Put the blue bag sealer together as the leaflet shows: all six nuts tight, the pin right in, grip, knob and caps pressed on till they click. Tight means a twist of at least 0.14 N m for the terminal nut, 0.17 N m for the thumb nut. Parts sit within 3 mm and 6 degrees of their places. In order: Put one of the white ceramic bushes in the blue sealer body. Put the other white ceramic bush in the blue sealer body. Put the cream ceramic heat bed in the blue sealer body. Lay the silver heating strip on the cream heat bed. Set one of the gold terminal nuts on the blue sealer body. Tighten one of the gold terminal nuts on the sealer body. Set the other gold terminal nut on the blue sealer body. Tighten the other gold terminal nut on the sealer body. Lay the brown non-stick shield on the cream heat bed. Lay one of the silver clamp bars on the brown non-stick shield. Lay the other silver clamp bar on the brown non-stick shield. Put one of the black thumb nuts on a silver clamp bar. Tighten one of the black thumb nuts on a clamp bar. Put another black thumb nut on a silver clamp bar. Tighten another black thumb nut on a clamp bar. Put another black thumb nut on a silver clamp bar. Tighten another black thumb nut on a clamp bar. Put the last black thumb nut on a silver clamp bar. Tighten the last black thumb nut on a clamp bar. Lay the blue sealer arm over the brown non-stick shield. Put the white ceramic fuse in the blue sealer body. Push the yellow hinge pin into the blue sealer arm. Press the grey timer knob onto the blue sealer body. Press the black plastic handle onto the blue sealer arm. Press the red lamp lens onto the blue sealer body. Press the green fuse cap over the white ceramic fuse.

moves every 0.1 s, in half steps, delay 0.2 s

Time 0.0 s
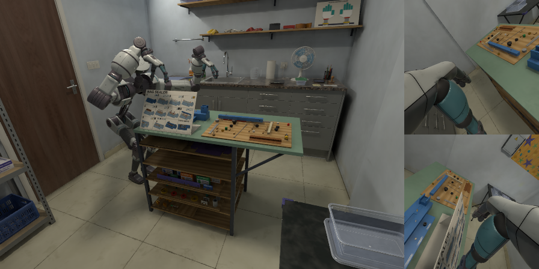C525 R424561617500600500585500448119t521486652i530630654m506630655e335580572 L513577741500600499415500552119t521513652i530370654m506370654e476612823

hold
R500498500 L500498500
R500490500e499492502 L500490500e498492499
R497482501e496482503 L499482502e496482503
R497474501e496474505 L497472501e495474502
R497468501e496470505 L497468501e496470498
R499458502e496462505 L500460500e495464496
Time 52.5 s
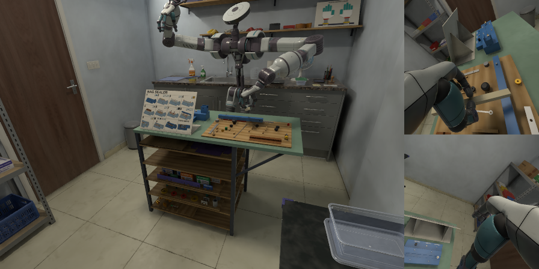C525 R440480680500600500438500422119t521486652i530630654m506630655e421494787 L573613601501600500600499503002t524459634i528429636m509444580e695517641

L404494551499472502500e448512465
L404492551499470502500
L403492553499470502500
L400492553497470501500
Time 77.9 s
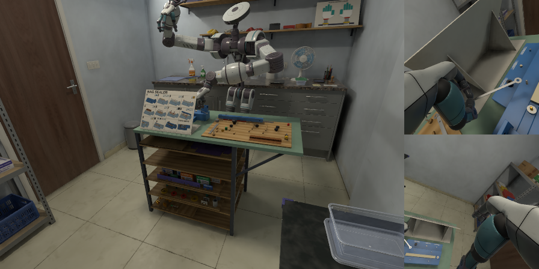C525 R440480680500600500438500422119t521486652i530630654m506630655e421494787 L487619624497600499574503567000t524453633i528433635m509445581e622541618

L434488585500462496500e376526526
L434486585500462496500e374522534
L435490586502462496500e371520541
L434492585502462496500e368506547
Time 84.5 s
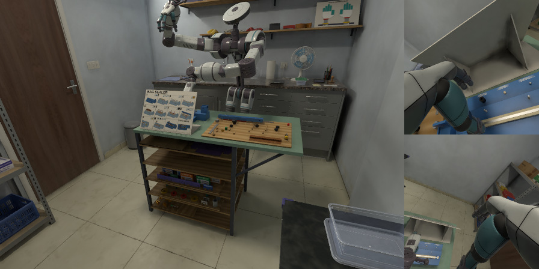C525 R440480680500600500438500422119t521486652i530630654m506630655e421494787 L471615645500600500517500599092t522496654i534384655m509383655e578549628

L576506408500488500500t500491500i500510500m500510500e585490477
L578510409501488498500t500492500i500510500m500510500e583492481
L578510409500488500500t500492500i500511500m500511500e581490484
L576508408500488500500t500492500i500511500m500511500e580490488
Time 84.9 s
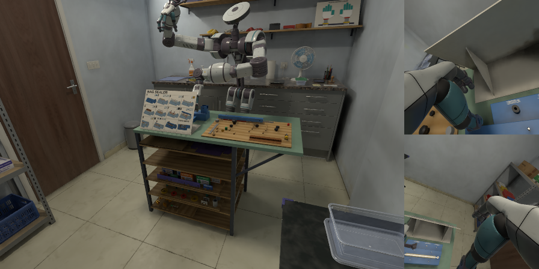C525 R440480680500600500438500422119t521486652i530630654m506630655e421494787 L487616626500600500508500600067t522484654i534397655m509397655e597547622

L577508411500488500500t500491500i500511500m500511500e578490491
L577508411500488500500t500492500i500505500m500505500e574490494
L576508408498488499500t500497500i500503500m500504500e572488495
L578510409498488499500t500500499i500502499e566490497
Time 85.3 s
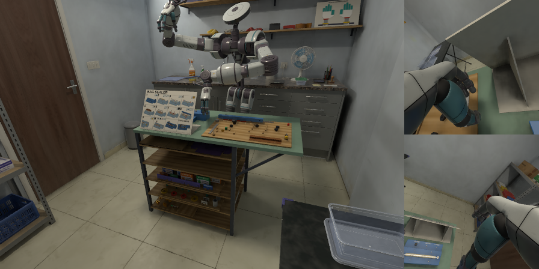C525 R440480680500600500438500422119t521486652i530630654m506630655e421494787 L504618606500600501499499600042t522474654i534411655m509411655e614545619

L578510409500488500500t500499500i500501500m500501500e564490500
L575508410500488500500e559490502
L566516421498490499500e547494503
L555528438498492499500e536502504
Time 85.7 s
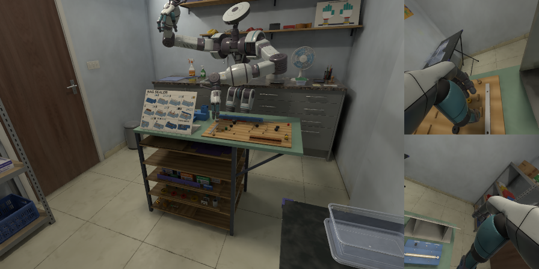C525 R440480680500600500438500422119t521486652i530630654m506630655e421494787 L520620587500600501490499599038t522472653i533413655m509413655e629543619

L532532462
L512528484
L500520500
hold
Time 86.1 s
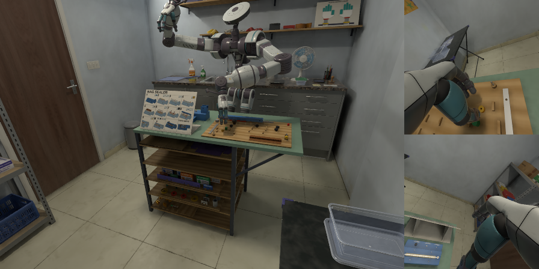C525 R440480680500600500438500422119t521486652i530630654m506630655e421494787 L530626575500600500485500599037t522471654i534413655m509413655e637543619

L499500502499500502500
hold
hold
L500516500t500497500i500503500m500502500
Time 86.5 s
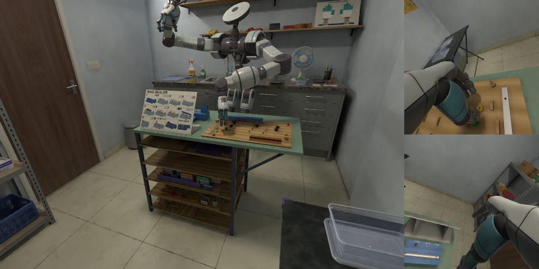C525 R440480680500600500438500422119t521486652i530630654m506630655e421494787 L530627575500600500485500599037t522471654i534413655m509413655e637544620

L502532501t500494500i500506500m500506500
L504550502t499494500i500506500
L502554501t499494500i500506500m500506500e491518505
L502548501t500494500i500506500m500506500
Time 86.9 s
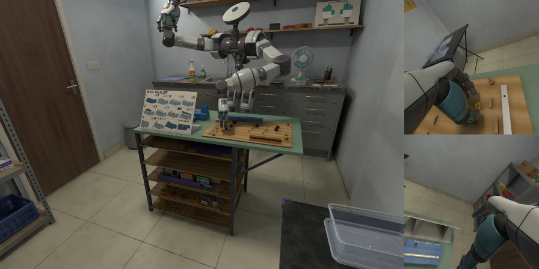C525 R440480680500600500438500422119t521486652i530630654m506630655e421494787 L530632575500600500485500599029t522467654i534417655m509417655e636546620

L501530498t500494500i500506500m500506500
L501516503t500494500i500506500m500506500
L501506503t500494500i500506500m500506500
Lt500499499i500506499m500501499
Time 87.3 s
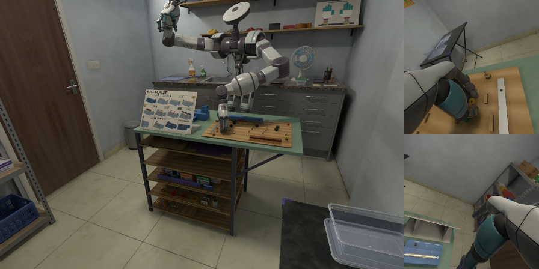C525 R440480680500600500438500422119t521486652i530630654m506630655e421494787 L530640575500600500485500599015t521460654i534424655m509424655e635550621

Lt500496499i500502499m500503499
Lt500491497i499503498m500504497
Lt501487496i499504498m500507497
Lt501486496i499506498
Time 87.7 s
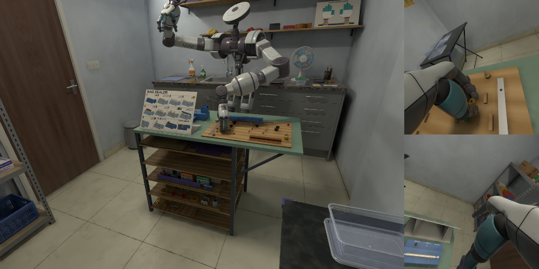C525 R440480680500600500438500422119t521486652i530630654m506630655e421494787 L530640576499600500485500599012t521459654i534428655m509426655e635550621

hold
L502502496
L502484496
L500460500
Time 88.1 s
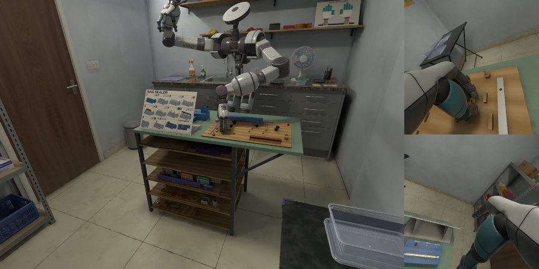C525 R440480681500600500438500422119t521486652i530630654m506630655e421494787 L530640576499600500485500599010t521458653i534428654m509427654e635550621

L491428513500502500500e508468493
L479414534500506500500e503462490
L460424563500512500500e491472491
L444450591501518498500e474490494
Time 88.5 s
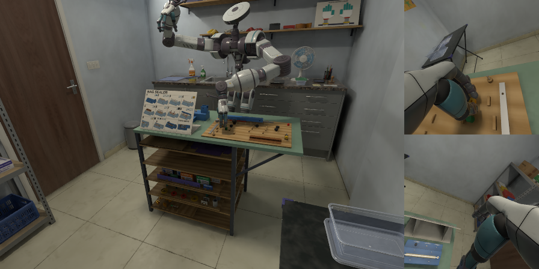C525 R440480680500600500438500422119t521486652i530630654m506630655e421494787 L529630577499600500486500599010t521457653i534428654m509426654e636547620

L434468603501520498500e462498495
L431474604501520498500e453500495
L432476607501522498500e448504497
L434476608503522499500e445504499
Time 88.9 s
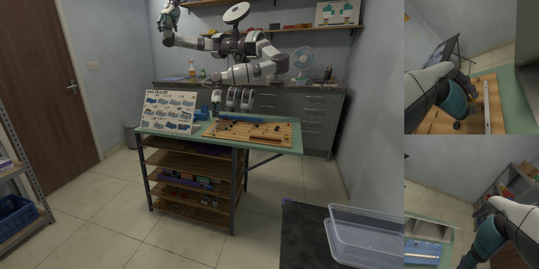C525 R440480680500600500438500422119t521486652i530630654m506630655e421494787 L518619597500600499499501600010t521457653i534428654m509426654e632543619

L434476608502520501500e440502500
L434478608502520501500e435504501
L434480608501520498500e429506503
L435476606500520500500e426502506
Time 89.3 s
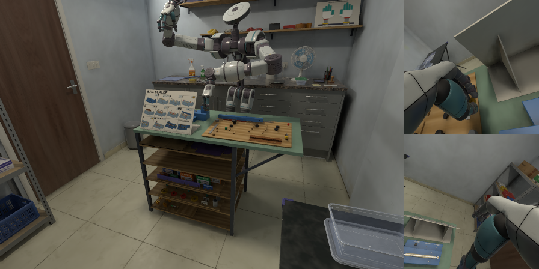C525 R440480680500600500438500422119t521486652i530630654m506630655e421494787 L504614620500600499515501599010t521457653i534428654m509426654e620543619

L435480606500520500500e422502509
L438490603503520499500e422508513
L449520586503518499500e436520517
L464550560500512500500e455532520
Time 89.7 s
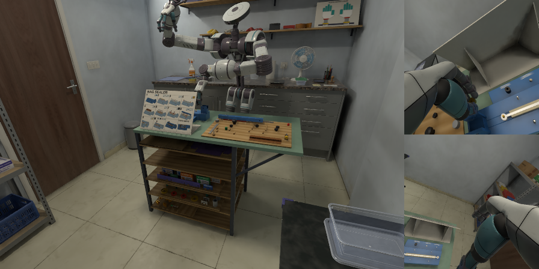C525 R440480680500600500438500422119t521486652i530630654m506630655e421494787 L490610642500600499529501596010t521457653i534428654m509426654e604544620

L482558531500506500500e477534515
L493544510e494524508
L500524500e504510502
hold
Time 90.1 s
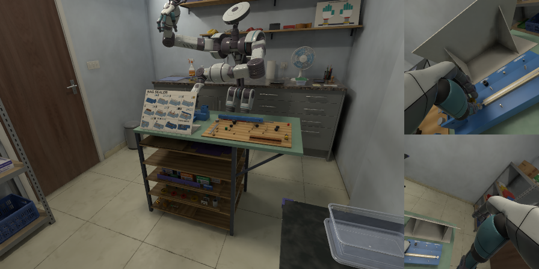C525 R440480680500600500438500422119t521486652i530630654m506630655e421494787 L483619654501600499536500593010t521457653i534428654m509426654e593550624

hold
hold
hold
Lt502487496e508524506
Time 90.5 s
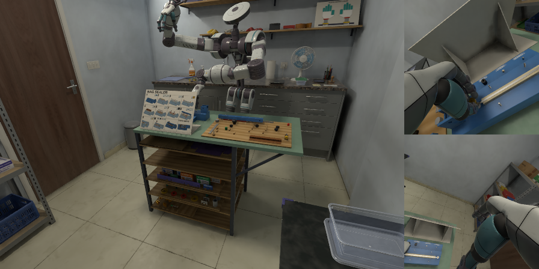C525 R440480680500600500438500422119t521486652i530630654m506630655e421494787 L483621653500600500537500593010t521457653i534428654m509426654e594551624

Le514546513
Le516556517
L500500500e514554518
Le513554520
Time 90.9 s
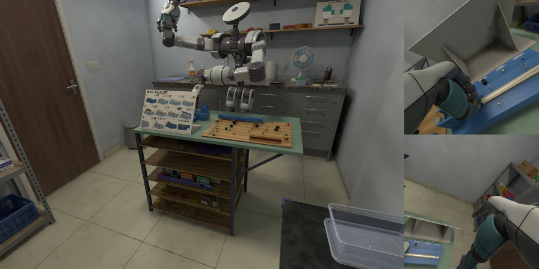C525 R440480680500600500438500422119t521486652i530630654m506630655e421494787 L483621653500600500537500593009t522457653i534428654m509426654e595556626

Le513550520
hold
hold
hold
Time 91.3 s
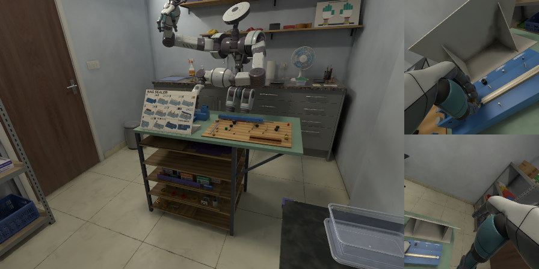C525 R440480680500600500438500422119t521486652i530630654m506630655e421494787 L483621653500600500537500593009t522457653i534428655m509426654e598567630

L500502500
L500504500
L500506500
L500508500
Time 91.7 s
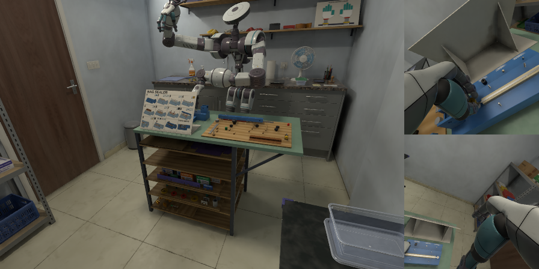C525 R440480680500600500438500422119t521486652i530630654m506630655e421494787 L483621653500600500537500593009t522457653i534428655m509426654e598568630

L500510500
L500510500
L500510500
L500510500
